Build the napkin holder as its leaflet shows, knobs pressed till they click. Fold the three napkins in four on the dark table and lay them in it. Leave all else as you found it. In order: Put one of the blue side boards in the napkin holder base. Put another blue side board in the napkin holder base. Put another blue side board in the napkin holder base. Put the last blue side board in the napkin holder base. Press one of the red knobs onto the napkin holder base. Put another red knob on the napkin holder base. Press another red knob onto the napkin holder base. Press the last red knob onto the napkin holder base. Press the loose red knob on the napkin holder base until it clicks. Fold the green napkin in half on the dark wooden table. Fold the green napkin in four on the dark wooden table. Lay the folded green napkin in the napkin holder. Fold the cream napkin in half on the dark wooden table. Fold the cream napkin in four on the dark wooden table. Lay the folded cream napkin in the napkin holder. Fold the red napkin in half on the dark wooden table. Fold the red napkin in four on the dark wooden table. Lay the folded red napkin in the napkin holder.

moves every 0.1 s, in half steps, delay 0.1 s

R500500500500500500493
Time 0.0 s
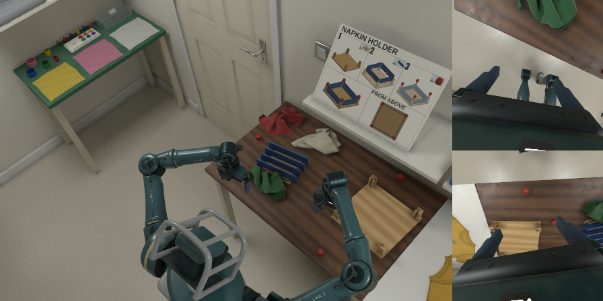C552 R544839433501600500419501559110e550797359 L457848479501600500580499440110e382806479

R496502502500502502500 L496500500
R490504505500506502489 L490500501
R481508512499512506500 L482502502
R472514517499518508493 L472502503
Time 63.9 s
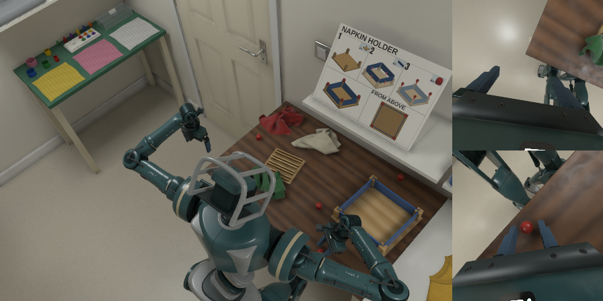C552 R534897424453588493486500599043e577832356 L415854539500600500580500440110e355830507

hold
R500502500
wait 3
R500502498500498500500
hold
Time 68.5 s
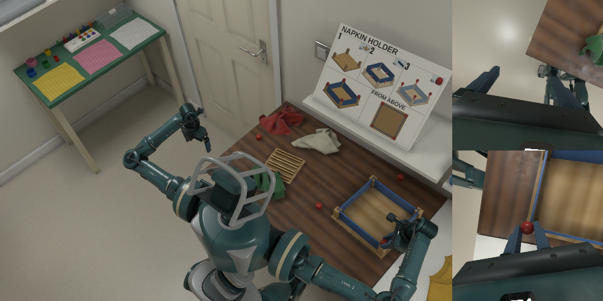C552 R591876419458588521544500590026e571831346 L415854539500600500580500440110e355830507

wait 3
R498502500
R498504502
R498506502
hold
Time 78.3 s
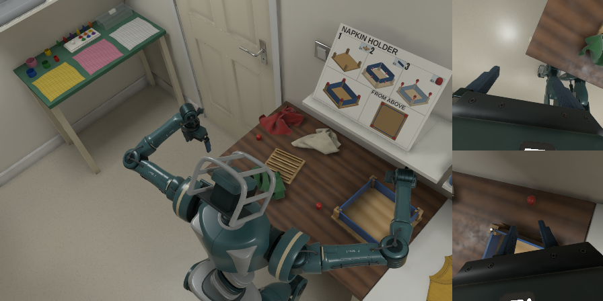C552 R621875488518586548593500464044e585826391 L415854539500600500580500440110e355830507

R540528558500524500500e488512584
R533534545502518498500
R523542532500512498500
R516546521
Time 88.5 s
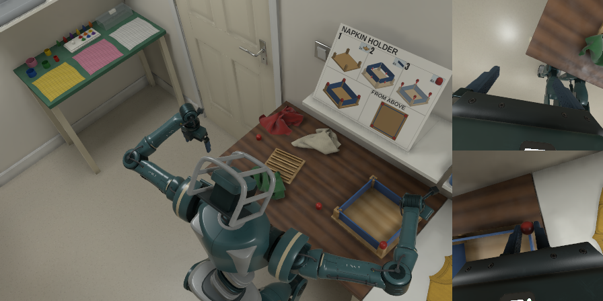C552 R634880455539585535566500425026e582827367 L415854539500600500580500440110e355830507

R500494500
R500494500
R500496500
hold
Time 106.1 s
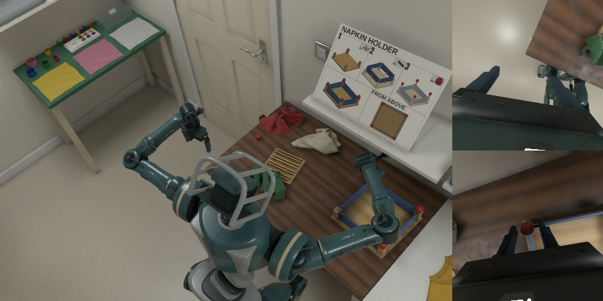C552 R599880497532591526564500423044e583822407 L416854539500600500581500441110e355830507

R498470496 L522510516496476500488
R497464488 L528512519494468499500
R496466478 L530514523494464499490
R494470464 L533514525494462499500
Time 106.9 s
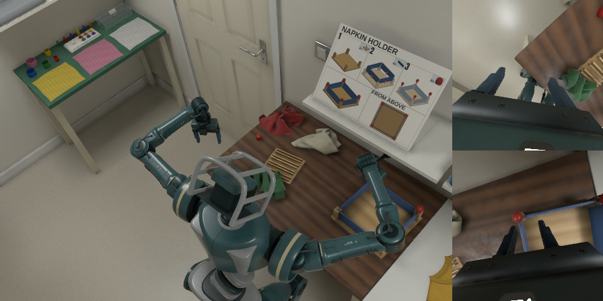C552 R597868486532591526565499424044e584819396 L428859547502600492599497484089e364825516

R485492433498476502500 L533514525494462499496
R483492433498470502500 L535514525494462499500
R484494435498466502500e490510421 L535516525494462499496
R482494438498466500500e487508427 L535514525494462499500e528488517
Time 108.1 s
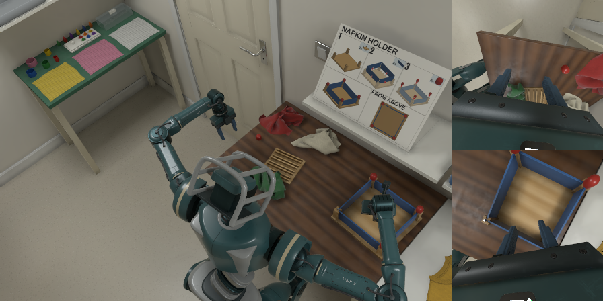C552 R587863445509593536598499480044e574829350 L449868563515597483578499563065e382821527

R481494434498464502500 L538516518497462492497
R481494434496464502500 L538516516499462492500
R484494435496466500500 L538518518499462492497e508500503
R484494439498468500500e471526469 L538518518499462490500e508496503
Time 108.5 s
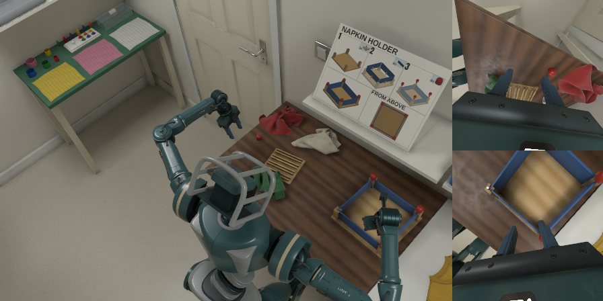C552 R583862429497594535600499509044e567834340 L458872567525596486554498584059e385822529

R485494449498472502500e476526476 L536516519499462490496e508502503
R490496463498480502500 L536516517499462492500
R493498475498486500500 L538518518499462492497
R497500486 L538518518499462490500
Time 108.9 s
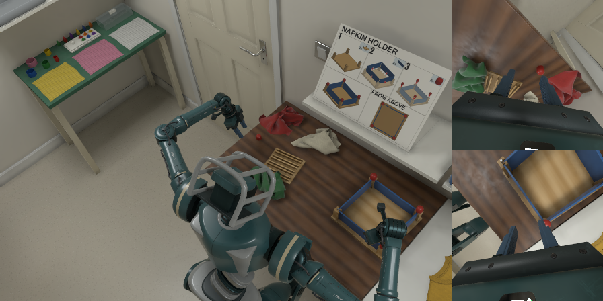C552 R580861418490594533596500529044e561838334 L466875571534594493528497596052e387823530

L536518519499462490497
L536518519499464492500
L536518519499464492500
L534518519499462492500
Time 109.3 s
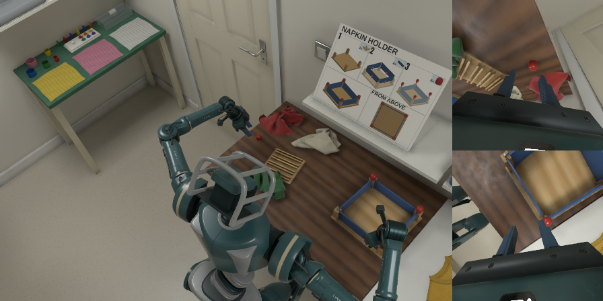C552 R579861416489594532595500532044e560839334 L474879575541591502500497600046e390824531

L532518517499464492500
L527522513499472492500
L519526510499478494497
L511530507500486496500
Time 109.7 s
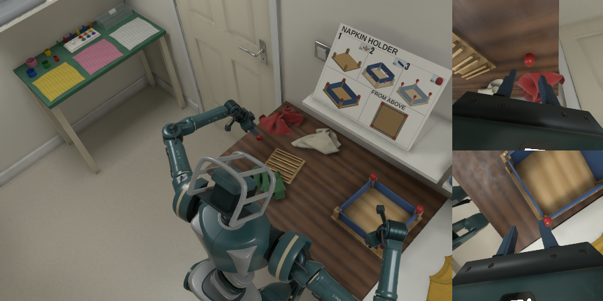C552 R579861416489594532595500532044e560839334 L480883579544589511477499597046e394825532

L506530503500494498500e510500503
L502528502e506500501
L500522500e504504502
L500516498e500506500
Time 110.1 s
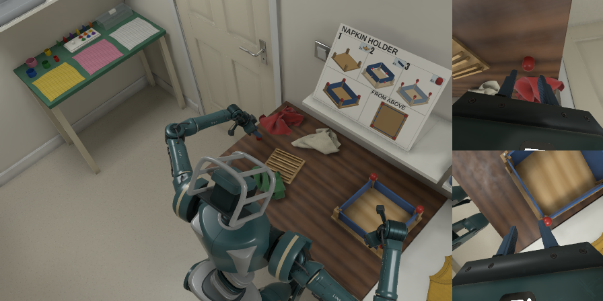C552 R579861416489594532595500532044e560839334 L483890580545588514469500595043e396826533

L500508500e500504500
Le500502500
L500500500
hold
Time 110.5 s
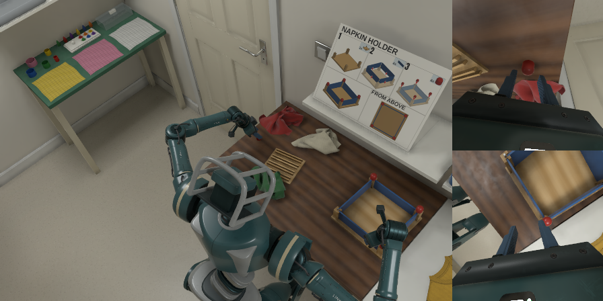C552 R579861416489594532595500532044e560839334 L482892580545588514469500595043e396827533

hold
L500504500500498500500
L500508500
L500514498
L500518498
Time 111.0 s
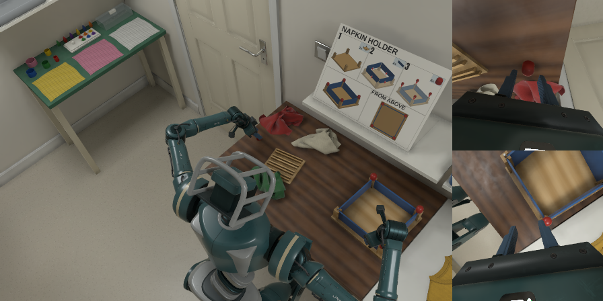C552 R579861416489594532595500532044e560839334 L483893580545588515468500595043e396827533

L500522498
L500522498
L500518500
L500514500
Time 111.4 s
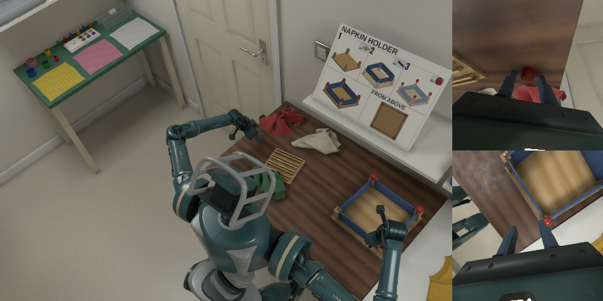C552 R579861416489594532595500532044e560839334 L483897580544588515468500595043e396829533

hold
L500504500
hold
hold
L500502500502500500460
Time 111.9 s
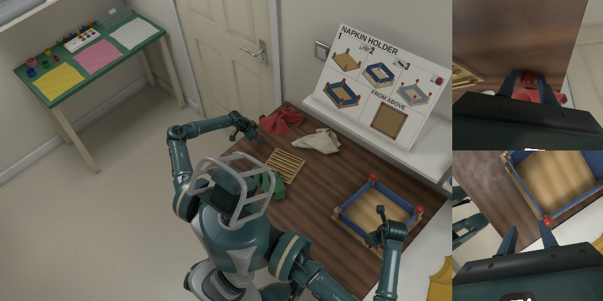C552 R579861416489594532595500532044e560839334 L483899580545588515468500595043e397830533

L500502500502500500460
L500502500500500500460
L500502502500500500467
hold
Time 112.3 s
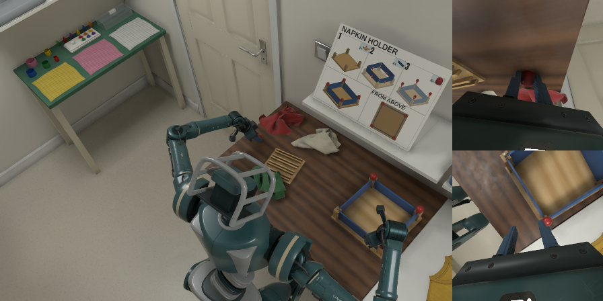C552 R579861416489594532595500532044e560839334 L483899579545588515468500595026e396830533

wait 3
L500496502
L500490502
L500478500
L502468498
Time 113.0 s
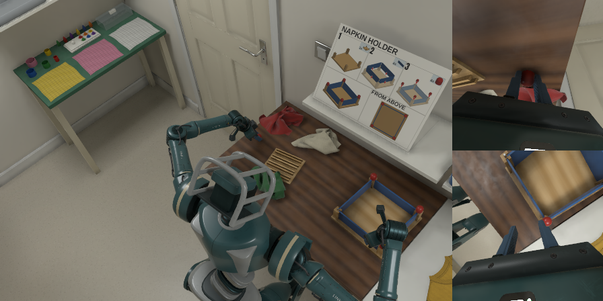C552 R579861416489594532595500532044e560839334 L483897580545588515468500595026e396830533

L503458494
L507452487
L512448475
L517448464
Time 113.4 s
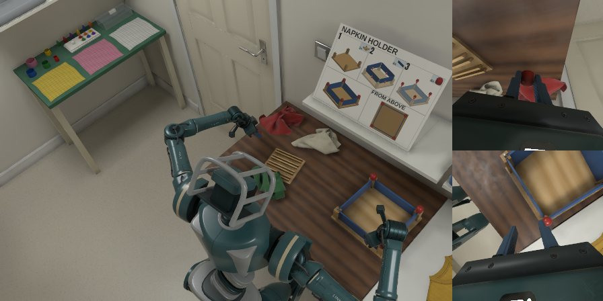C552 R579861416489594532595500532044e560839334 L483890578545588515468500595026e395826533

L522448454
L527452447
L532462441500506500500
L536472436500510500500e514478501
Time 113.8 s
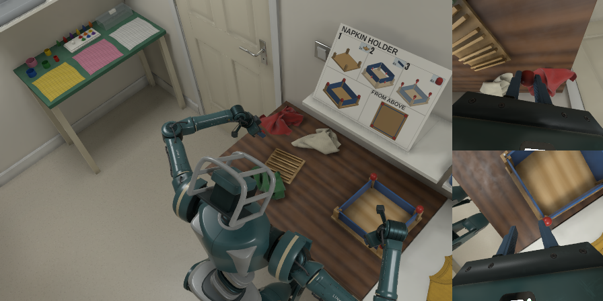C552 R579861416489594532595500532044e560839334 L488878567545588515469500595026e394822532

L539484432498512500500
L545494429498514500500
L545500427500514500500
L545500427500514500500
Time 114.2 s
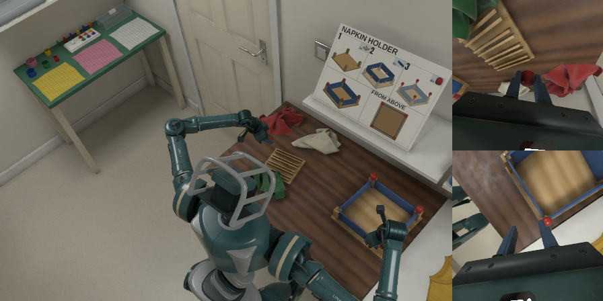C552 R579861416489594532595500532044e560839334 L496875554545588511476500597026e398818532

L545498429500516500500
L547500427498516500500e539486504
L547500427498516500500
L545500427500516500500
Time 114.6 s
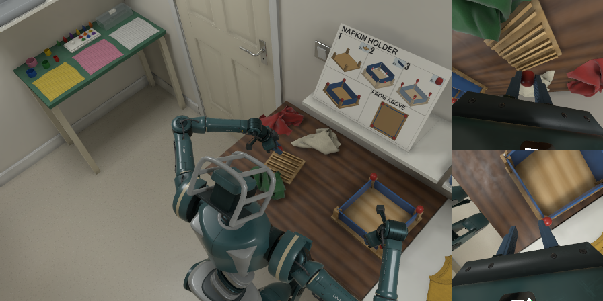C552 R579860416489594532595500532044e560839334 L507875537546588505489500599026e406816534

L545500427500516498500
L545500427500514498500
L545498427500514500500
L545498429500516500500e558488494
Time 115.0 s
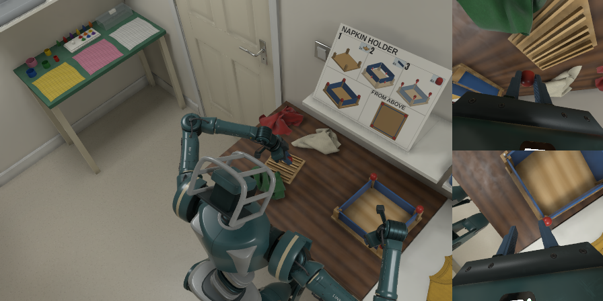C552 R579861416489594532595500532044e560839334 L517875521547588500500500600026e416815534

L545498429500516500500e558490492
L545498429498516498500e557494490
L545500429498514500500
L545500429500514500500
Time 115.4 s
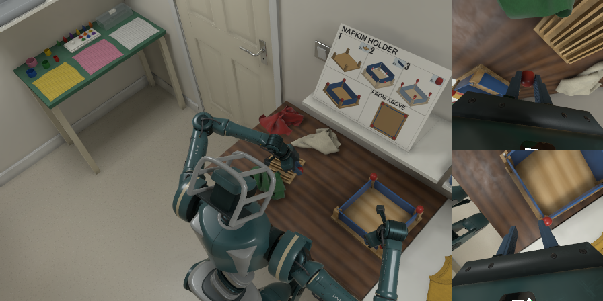C552 R579861416489594532595500532044e560839334 L526874506547588494511500599026e429813532

L545500427500516500500
L543498427500516498500
L543498427500516498500
L545498429500516500500
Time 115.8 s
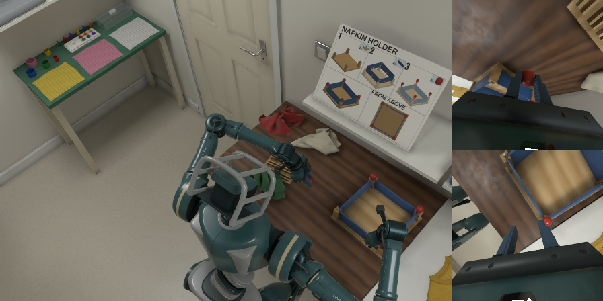C552 R579861416489594532595500532044e560839334 L535874492546588490521500598026e442813528

L545500429500514500500
L545500429500514498500e561498464
L540500434500514498500
L534502442500512500500
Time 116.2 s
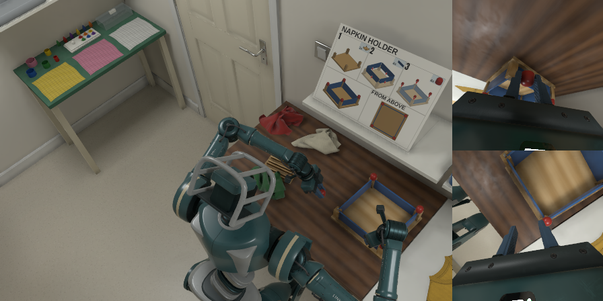C552 R579861416489594532595500532044e560839334 L545874474544588484533500594026e456813522

L528506457500510500500
L519508470
L510506483500504498500
L503506494
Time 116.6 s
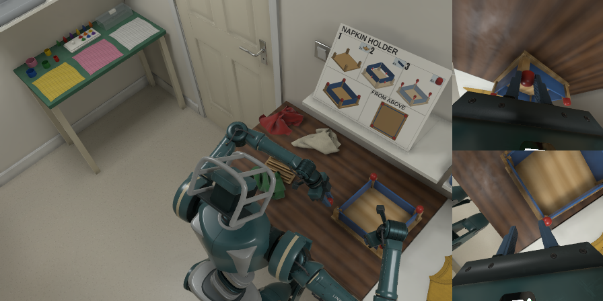C552 R579861416489594532595500532044e560839334 L551875466543588482539500592026e464815516

L500504500500500500500
hold
hold
L504500498
L508500495
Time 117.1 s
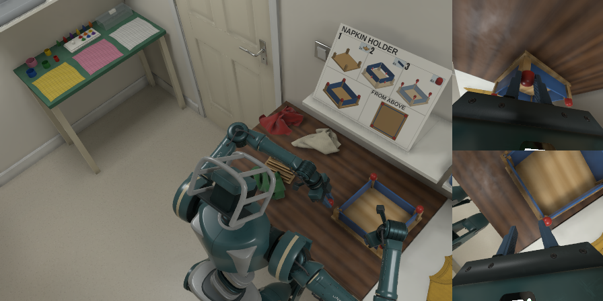C552 R579861416489594532595500532044e560839334 L551876465543588482539500592026e465815516

L513500491
L517502488
L519502486
L521500488
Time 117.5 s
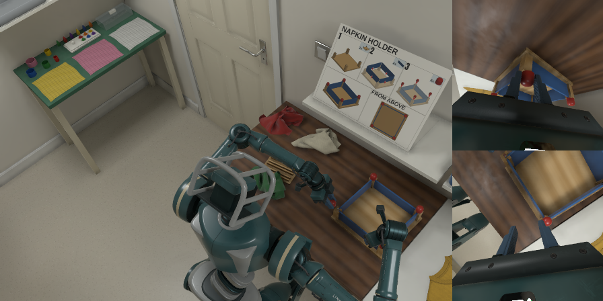C552 R579861416489594532595500532044e560839334 L553876464543588481539500592026e467816514

L519500488
L517502490
L511502493
L506502495
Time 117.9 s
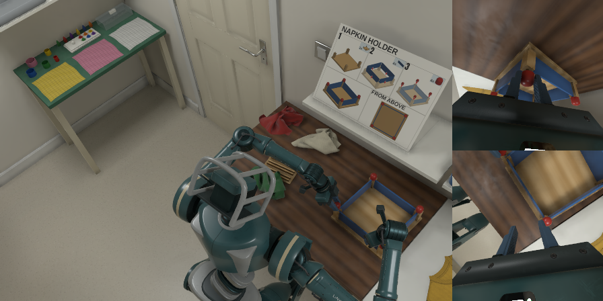C552 R579861416489594532595500532044e560839334 L557877461543588482539500592026e470817510

L502504498
L500506500
L498508500
L498510500
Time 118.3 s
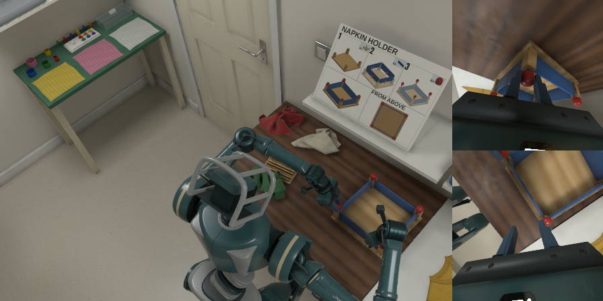C552 R579861416489594532595500532044e560839334 L558877461543588481539500592026e471817510

L500510500
L500508500
L500504500
hold
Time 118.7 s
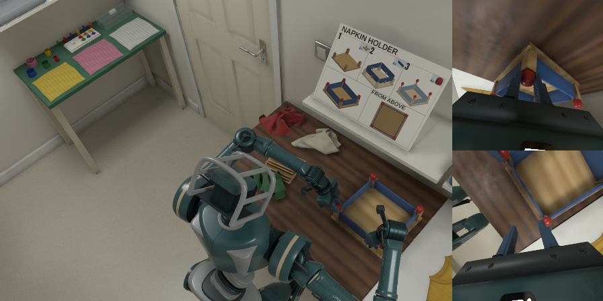C552 R579861416489594532595500532044e560839334 L558879461543588481539500592026e471818510

hold
L500502500
L500504500
L500506500
L500508500
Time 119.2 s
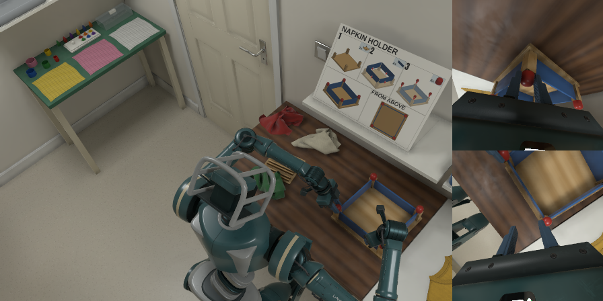C552 R579861416489594532595500532044e560839334 L558880461543588481539500592026e471818510

L500508500
L500512500
L498516500
L498518500
L498520500
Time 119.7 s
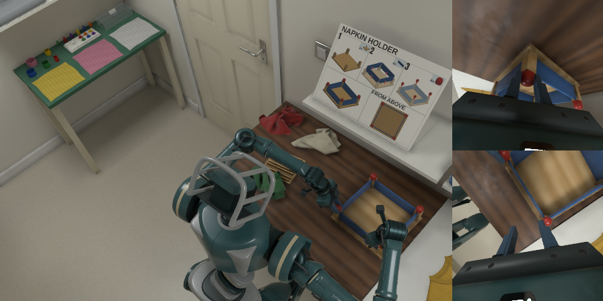C552 R579860416490594532595500532044e560839334 L558880461544588481539500592026e471819510

L498520502
hold
hold
L498518502
L498516502
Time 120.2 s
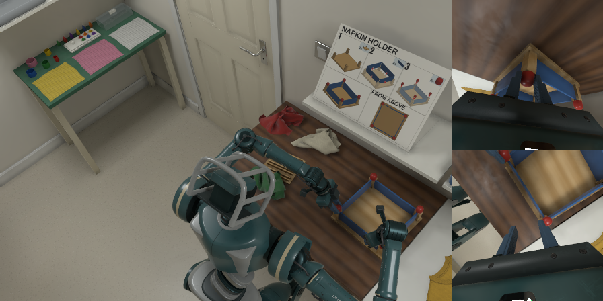C552 R579861416490594532595500532044e560839334 L558881460545587481539500592026e471819510

L498512502
L498508502
L498504502
L498500502
L500496502
L500494502
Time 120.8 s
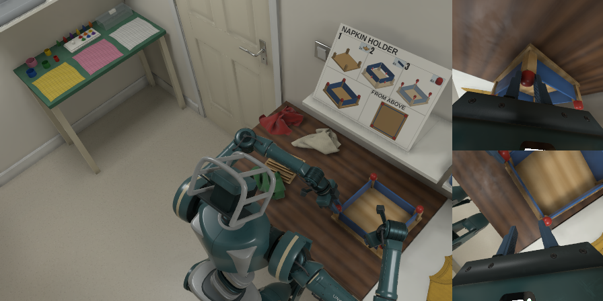C552 R579861416489594532595500532044e560839334 L558881460544588481539500592026e471819510

L500492502
L500490500
hold
hold
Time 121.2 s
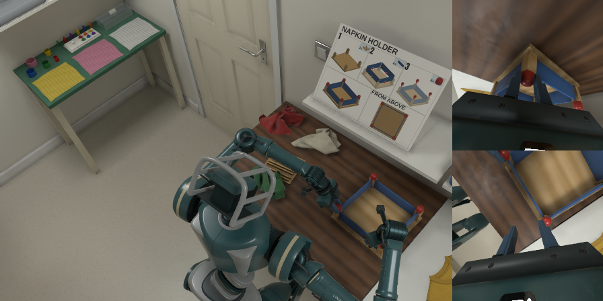C552 R579861416489594532595500532044e560839334 L558880461543588481539500592026e471819510

L498494500
hold
L498496500
L498498500
L498500500
L498502500
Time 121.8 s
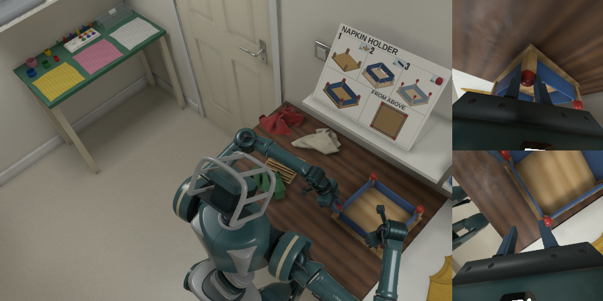C552 R579861416489594532595500532044e560839334 L558880461543588482539500592026e472818510

L498502500
L500500500
hold
hold
L500498500500500500518
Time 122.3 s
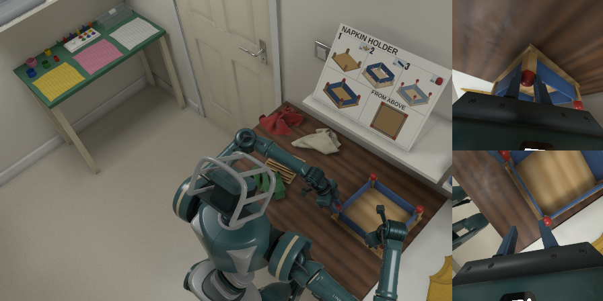C552 R579861416489594532595500532044e560839334 L558881461543588482539500592026e471819510

hold
hold
hold
hold
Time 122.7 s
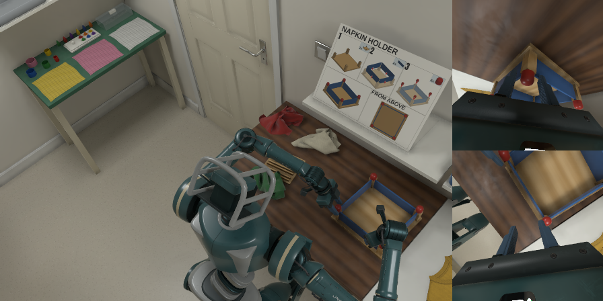C552 R579861416489594532595500532044e560839334 L558880461544588482539500592044e471819510

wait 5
L500502498
hold
hold
hold
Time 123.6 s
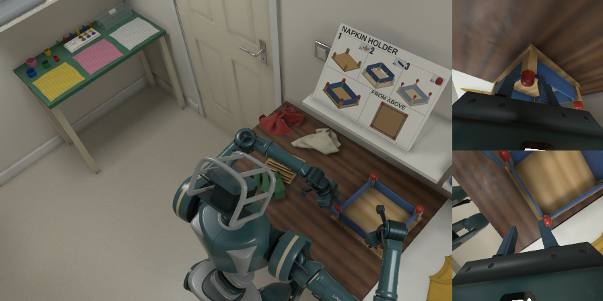C552 R579861416489594532595500532044e560839334 L558881460543588482539500592044e471819510

L498494500
L498486500
L498478502
L496472504
L489466507
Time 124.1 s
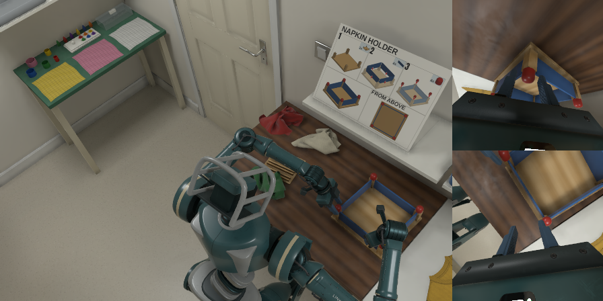C552 R579861416489594532595500532044e560839334 L558878461543588482539500592044e471817510

L479462512
L466466521
L452474527
L439480534
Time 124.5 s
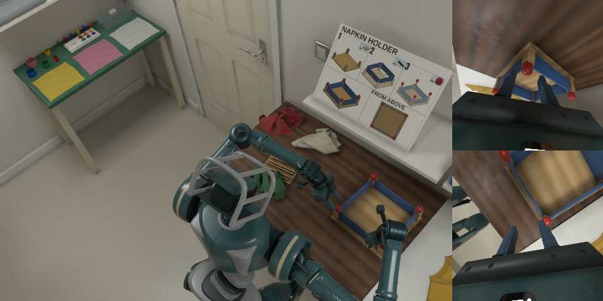C552 R579861416489594532595500532044e560839334 L553871463543588482539500592044e466813514

L428486541500502500497
L420492548498506500500e418488548
L417498552498508500500e412498547
L411502557498508500500
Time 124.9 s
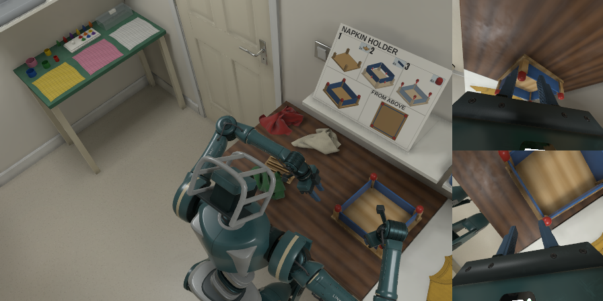C552 R579861416489594532595500532044e560839334 L538867472544588481541500591041e452810523

L407504557498510500500
L405504560498512500500
L405506560498512500497
L407506559498512500500
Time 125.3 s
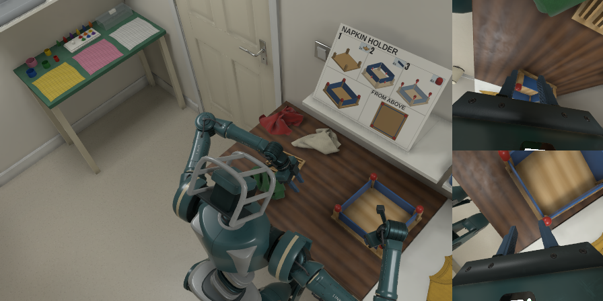C552 R579861416489594532595500532044e560839334 L519867484543587477547500588041e429814532

L408506561500512500500
L408506561500512498500e381526496
L408506561498512498500e386524485
L408506561498512500500e391522477
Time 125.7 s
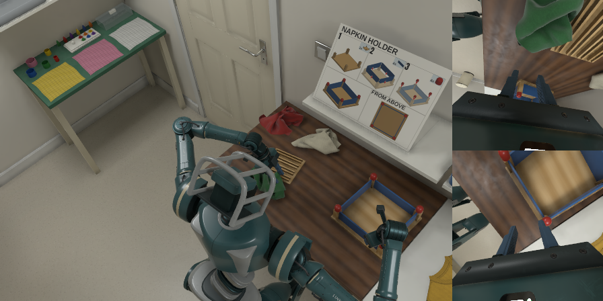C552 R579861416489594532595500532044e560839334 L502868496542587473554500584038e404820534

R500500500 L405506560498514500497
L409504559498512500500
L413504559498510500500
L428506547498510500500
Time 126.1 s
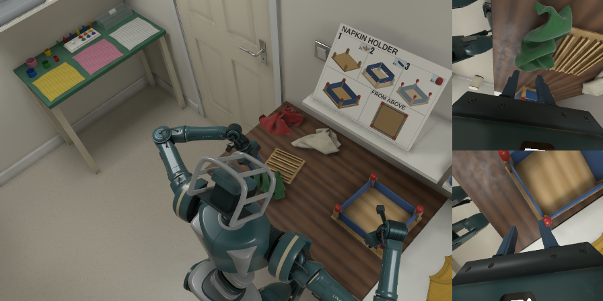C552 R579860416489594532595500532044e560839334 L479869510541585468562500579035e382825528

L445504538500508500500
L466502523
L483502512500502500500
L494502505
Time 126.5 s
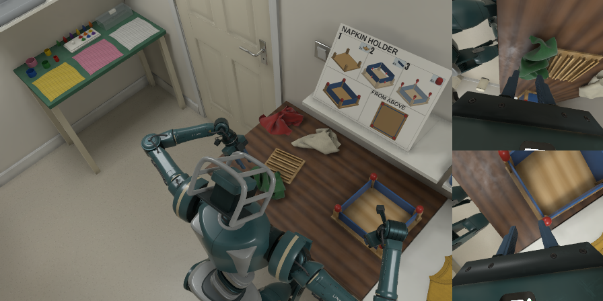C552 R579860416489594532595500532044e561839334 L467870518540585465566500575035e372828522

L498500502
hold
hold
R507500505500504500500
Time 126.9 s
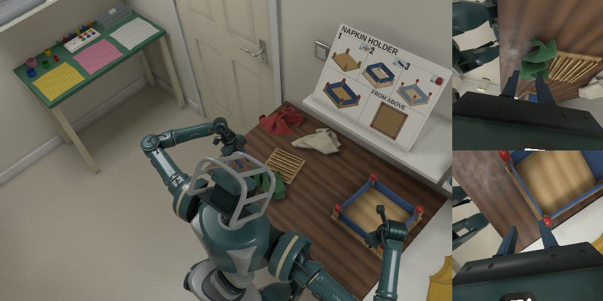C552 R579861416489594532595500532044e561839334 L466870519540585465566500575035e371828522

R513502511502508500500
R524504518502516500500
R535506525504524500500
R546506534504530500500
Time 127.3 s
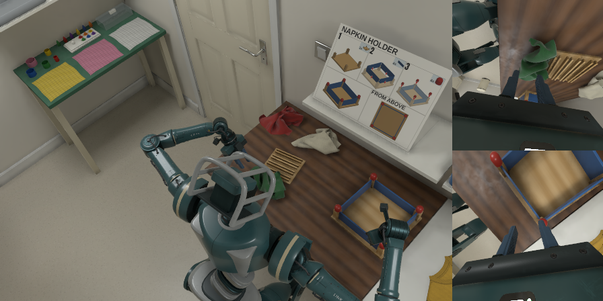C552 R582861419491594534597500526044e562838335 L466870519540585465566500575035e371828522

R552508537504532500500
R554508539504534498500
R554508539506536497500
R554508537506536497500
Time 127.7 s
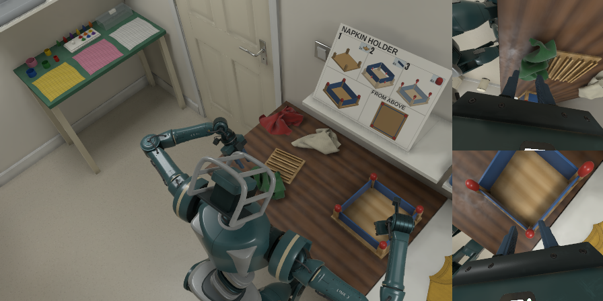C552 R594863427501593538600499499044e566835339 L466870519540585465566500575035e371828522

R554508537506536497500
R552506537506534497500
R554506539504534498500
R554508537504536500500
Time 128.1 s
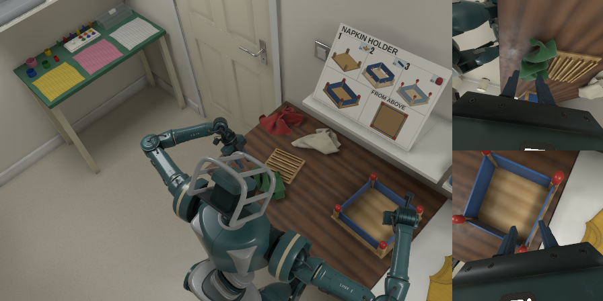C552 R605864436512591540596499473044e570832344 L466870519540585465566500575035e371828522

R554508537506536499500
R554506535506536497500
R552506535504534498500
R552508535504530498500e518482540
